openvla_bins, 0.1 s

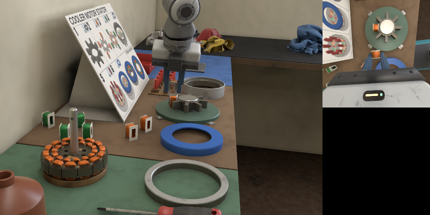R 29 -52 950, -6 76 64, 99 10 -3, 22. Camera 382, 5 -94 -34

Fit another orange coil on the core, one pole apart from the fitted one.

135 131 132 128 133 129 32
